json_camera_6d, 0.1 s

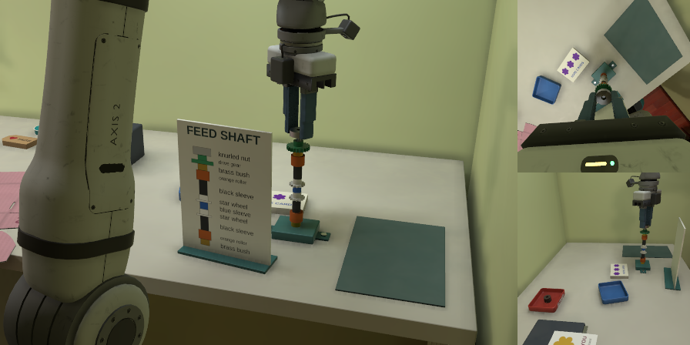R 62 -70 942, 0 92 38, 57 32 -76, 27. Camera 483, 0 -92 -38
{"arm": {"position": [0.062, -0.070, 0.942], "rotation": [0.825, -0.216, 0.523, 0.566, 0.316, -0.762], "gripper": 0.027}}

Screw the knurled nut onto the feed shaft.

{"arm": {"position": [0.062, -0.067, 0.943], "rotation": [0.825, -0.214, 0.524, 0.566, 0.316, -0.762], "gripper": 0.020}}
